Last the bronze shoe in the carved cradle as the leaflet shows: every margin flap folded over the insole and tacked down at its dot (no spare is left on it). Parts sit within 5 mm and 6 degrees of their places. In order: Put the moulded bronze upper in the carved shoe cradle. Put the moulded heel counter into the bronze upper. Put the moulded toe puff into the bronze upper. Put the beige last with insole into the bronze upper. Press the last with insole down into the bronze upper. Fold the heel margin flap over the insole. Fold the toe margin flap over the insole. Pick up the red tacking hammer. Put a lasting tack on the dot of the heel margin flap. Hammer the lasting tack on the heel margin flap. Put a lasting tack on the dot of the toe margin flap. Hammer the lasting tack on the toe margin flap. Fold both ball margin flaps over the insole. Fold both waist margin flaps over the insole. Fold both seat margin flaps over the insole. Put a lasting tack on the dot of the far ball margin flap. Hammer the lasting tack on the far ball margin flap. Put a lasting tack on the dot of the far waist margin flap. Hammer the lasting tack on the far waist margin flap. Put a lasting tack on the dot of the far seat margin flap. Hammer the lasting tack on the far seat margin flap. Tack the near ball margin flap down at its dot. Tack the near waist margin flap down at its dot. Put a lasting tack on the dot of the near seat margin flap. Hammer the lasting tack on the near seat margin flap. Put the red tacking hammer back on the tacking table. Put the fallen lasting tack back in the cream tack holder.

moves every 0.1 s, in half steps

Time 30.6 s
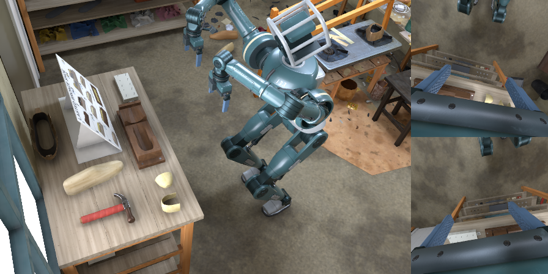C550 R504803618499600500544500410110e535762686 L532804549500600500545500410110e592761506

hold
R500496500 L500496500
R500484500e500484500 L500484500e500484500
R500468500e500466500 L500468500e500466500
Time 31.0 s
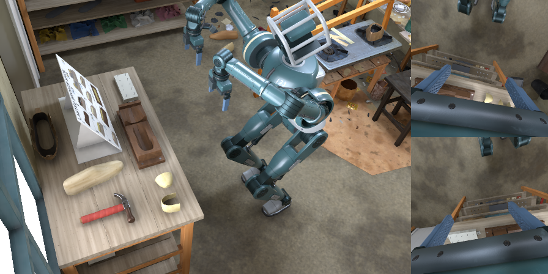C550 R504800618499600500544500410110e535760686 L532801549500600500545500411110e592759506

R500456500e500456500 L500456500e500458500
R500448500e502456498 L500448500e500456502
R500452500e502458498 L500452500e500458502
R500460500e500460500 L500460500e500460500
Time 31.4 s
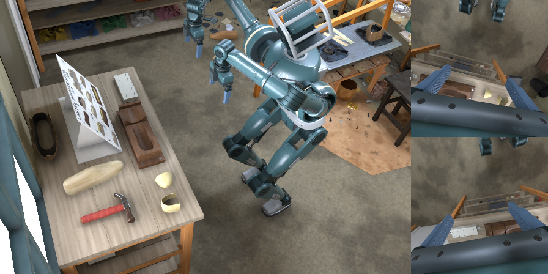C550 R504790618499600500544500410110e536751686 L532790549500600500545500410110e592750507

R500462500e500460500 L500462500e500460500
R500460500e500460500 L500462500e500460500
R500462500e500462500 L500462500e500462500
R500462500e500462500 L500462500e500462500
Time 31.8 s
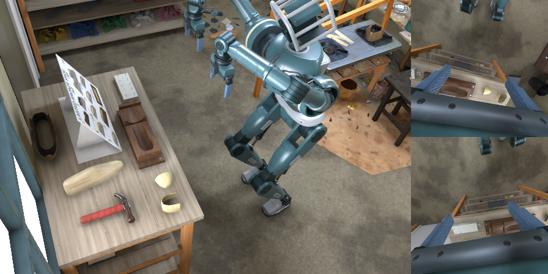C550 R504781618499600500544500410110e536742686 L532782549500600500545500410110e592741507

R500466500e498462500 L500466500e500462498
R500476500e496466502 L500476500e500466496
hold
hold
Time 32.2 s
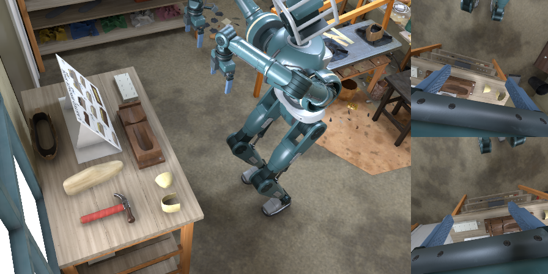C550 R504777618499600500544500410110e535735686 L532778549500600500544500410110e592734506

hold
hold
hold
hold
R500498502500502500500
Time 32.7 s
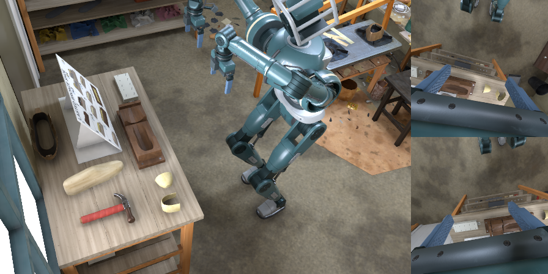C550 R504777619499600500544500410110e535736686 L532778549500600500545500410110e592734506

R498496504500506500500
R497494508498510502500
R495492513496516502500
R494490519496522502500
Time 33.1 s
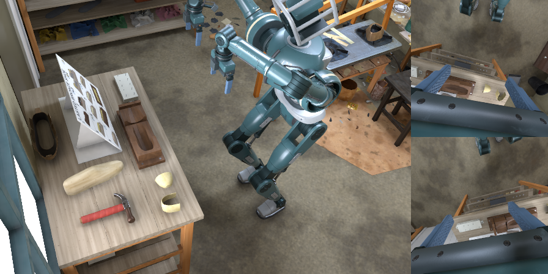C550 R504776621498600498535499406110e536736688 L532778549500600500545500410110e592734506

R492486523496528502500e518496518
R491484527494532503500e522496520
R491482531492536503500e523502526
R492482537492542501500e523504528
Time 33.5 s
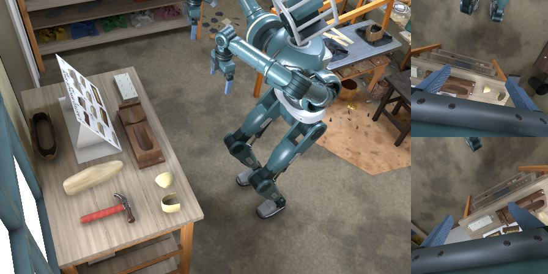C550 R502772627495600494509494401110e541736692 L532778549500600500545500410110e592735506

R492480541490548501500e525504530
R492480541488550501500e527508533
R492480545486554499500e528512535
R493482547484558498500e530516535
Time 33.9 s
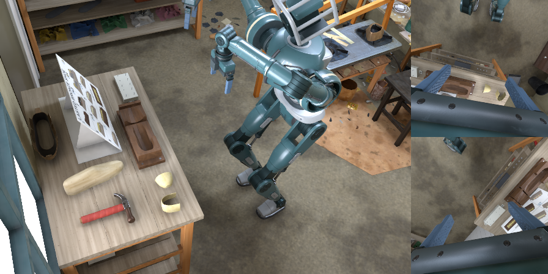C550 R500767637491599486469484406110e547738700 L532778549500600500545500410110e592734506

R495484549483560496500e532520537
R497484551481562492500e530524537
R497486551477564490500e530528539
R497490549475566488500e528532537
